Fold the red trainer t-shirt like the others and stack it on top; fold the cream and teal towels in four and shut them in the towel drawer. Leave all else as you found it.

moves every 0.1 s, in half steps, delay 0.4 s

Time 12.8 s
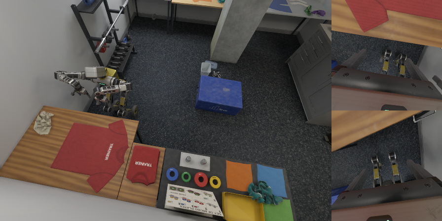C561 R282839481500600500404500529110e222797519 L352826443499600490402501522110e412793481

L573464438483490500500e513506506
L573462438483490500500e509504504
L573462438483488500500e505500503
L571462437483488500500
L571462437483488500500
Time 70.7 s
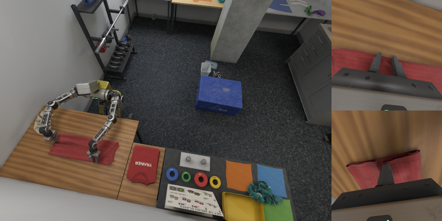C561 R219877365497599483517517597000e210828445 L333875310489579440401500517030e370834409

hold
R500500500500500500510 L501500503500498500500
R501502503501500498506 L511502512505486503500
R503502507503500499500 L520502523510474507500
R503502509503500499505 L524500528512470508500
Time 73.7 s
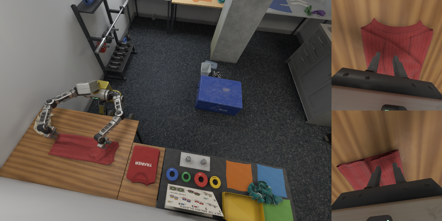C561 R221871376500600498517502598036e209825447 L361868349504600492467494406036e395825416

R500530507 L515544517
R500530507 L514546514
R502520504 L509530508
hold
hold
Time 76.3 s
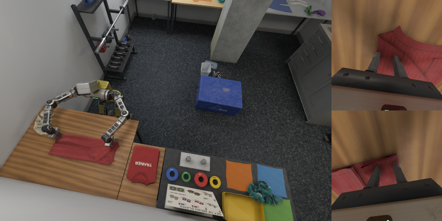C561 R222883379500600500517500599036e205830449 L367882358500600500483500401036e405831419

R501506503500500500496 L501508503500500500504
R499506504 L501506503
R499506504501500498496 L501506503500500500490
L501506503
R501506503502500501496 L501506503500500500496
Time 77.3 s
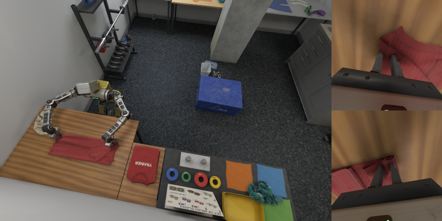C561 R222884380500600499517501598021e204830450 L367884359500600499483499402022e406832420

R501506503501500498496 L502506504501500498496
R501506506501500498500 L501506506
R501506506500500500497 L501506506502500501497
hold
R501508503502500501497 L501506503501500498497
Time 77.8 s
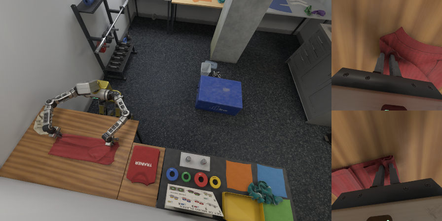C561 R222884380500600499517501598015e204830450 L368884359500600499483499401015e407832420

R499508504 L501506506501500498500
R501506506
R501506506 L502508504
L502508504
R501506503501500498490 L502506504
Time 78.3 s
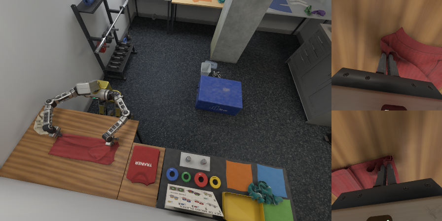C561 R223884381500600499518501598005e203830451 L368884360500600499483499401006e408832421

hold
hold
hold
hold
hold
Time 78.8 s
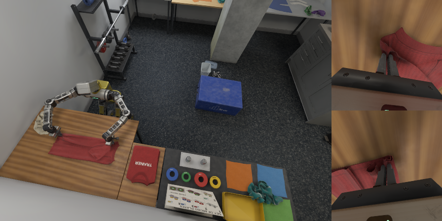C561 R223884382500600499518501598004e203830452 L368884361500600499483499401006e408832421

R503502514502498501500 L504500512503500499500
R504496527 L507496522
R504492534 L507492526503500499500
R507492533502500501500 L505490528
R507494536 L508492532
R510496538 L511496534
R511498541 L511498537
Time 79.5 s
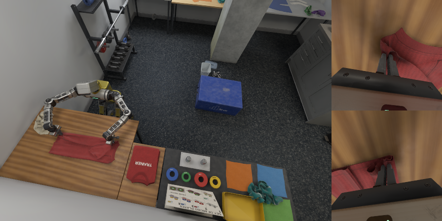C561 R223883387500600500517500599004e200830455 L369883364500600500483500401006e411832423

R511500541 L512500539
R511500541 L512500539
R511500541 L510500538
R511500541 L510500538
R511502541 L512500539
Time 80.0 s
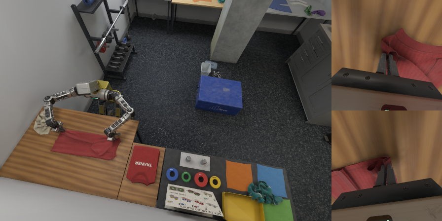C561 R226882397499600500517500599004e195830462 L371882374500600500483500401006e418832429

R511502541 L512500539
R511500541 L512500539
R511500541 L512500539
R510502543 L512500539
R510502543 L510500538
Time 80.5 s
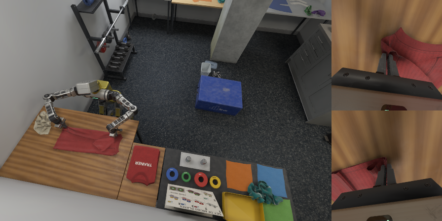C561 R229882408499600500517500599004e191831469 L374882385500600500483500401006e425833436

R511500541 L510500538503500499500
R511500541 L512500539
R511502541 L512500539
R511502541 L512500539
R511500541 L512502539
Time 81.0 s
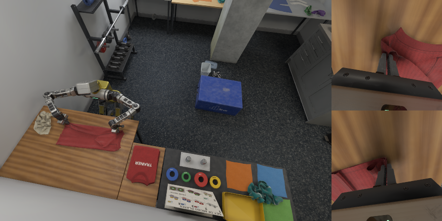C561 R232882418499600500517500599004e188832475 L377882394500600500483500401006e429834442

R511500541e492498526 L512502539
R511500541e495494525 L510500538
R511502541e494502523 L510500538
R510502538e494508520 L510500538
R505502525e498500513 L506500523
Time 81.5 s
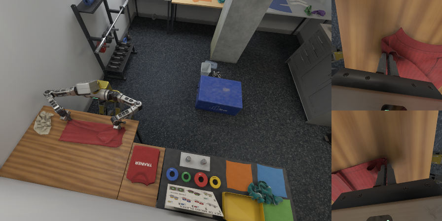C561 R235882430499600500517500599004e186833481 L380882405500600501483501401006e434836450

R502502508e499500504
R500500500
hold
hold
R501500506500500500512 L501500506500500500510
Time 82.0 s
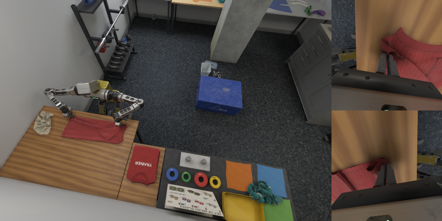C561 R237882438499600500517500599004e185832487 L383882413500600501483501401006e437837458

R502500511500500500524 L502500511500500500522
R503498514 L503498514
R503496514500498500512 L503496514500500500512
R504494519 L504492519
R503488524 L505486525
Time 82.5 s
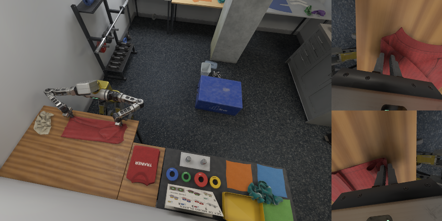C561 R237882439500600500517500599022e185833488 L383882414500600501483501401028e438837459

R501462520 L503462521
R501438510501498498500 L498440511500502500500
R494444498501486498500 L481444492500514500500
R487462491502472501500 L463458475500528500500
R485470487502466501500 L453466466500534500500e474468439
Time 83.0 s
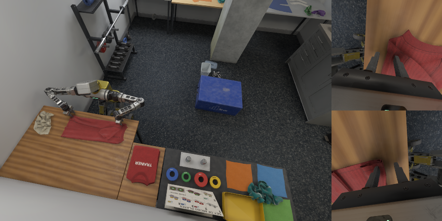C561 R238878445500600500516500599040e184833491 L384877419500600501483501401040e439838463

R484470484500466500500 L452468468500536500500
R484470484498466499500 L454466469500536500500
R483472486500466500500 L452466468499534502500
R485472487500466500500 L452468468499534502500
R485472487500466500500 L454468469497534501500
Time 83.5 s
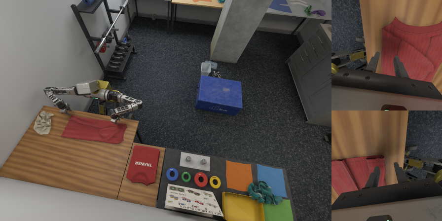C561 R235867443500600501496499600040e184830490 L376866414500600501463501407040e435833453

R484470484500466500500 L454466469498534499500
R484470484500466500500e503486495 L454466469500534500500
R483472486500466500500 L453468466499534502500e456462468
R485472487500468500500 L458470469499532502500e461460476
R491484492500480500500 L473480482500520500500
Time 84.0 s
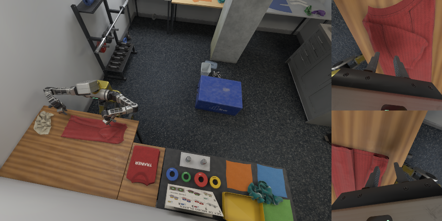C561 R231858439500600500461500592040e185828488 L362856405500600500433500426040e423824436

hold
R500500500
hold
hold
hold
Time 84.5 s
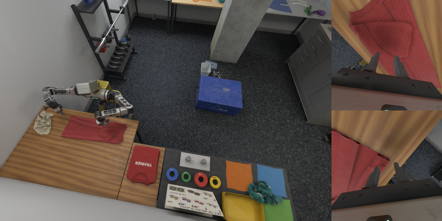C561 R228853436500600501442500582040e186826487 L353850399500600500418500443040e414818430

B499500496
B499500485
B500500470
R499500502 L496500499 B501500455
B500500443
R499500502 B500500434
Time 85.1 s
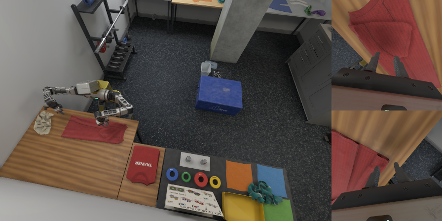C561 R226853438500600500444500583040e185826490 L352850399500600500417500444040e413818428

R499500502 B500500430
L500500500500502500500 B500500430
L500500500 B500500434
B500500442
B500500454
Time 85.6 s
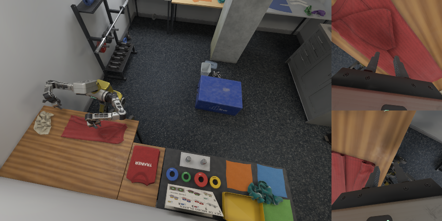C561 R214853459500600500463500593040e185826518 L327850393500600500407500463040e394818408

B500500468
B500500483
R501500498 L503500499
L503500499499498502500
R501500498
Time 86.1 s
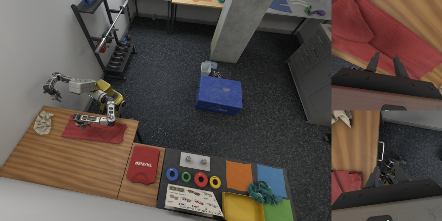C561 R207853480500600500482500598040e190826544 L305850393500600500401500483040e373818395

L500500500500500500500
hold
hold
R511506483500486500500 L472506495496504499500
R522512464500472500500 L442514490490506501500
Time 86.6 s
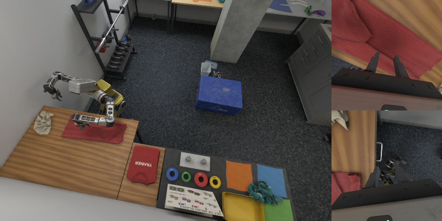C561 R207853480500600500483500599040e191826544 L304850393500600500401500483040e373818394

R525514456500466500500 L428518488487508501500
R526514457500466500500 L433516489487508501500
R528514459500466500500 L433514489488508499500
R526514457498468499497 L431516487488508499500
R526514457498468499500 L432516490487508501500
R526512457500466500500 L432514490487508501500
